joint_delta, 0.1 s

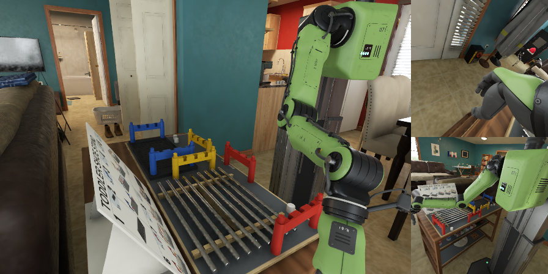R joints 27 22 64 -62 34, 605 -406 70, -2 1 -100, 77 -63 -2, 35, tips 15 22 124, 24 72 126, 6 71 125, -10 40 66. Torso joints 769. Base. Camera 809 -661 441, -93 15 -34, 15 99 3

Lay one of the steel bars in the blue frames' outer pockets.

R498502501501501501t500499500i500500500m500500500r500500500 B499500467
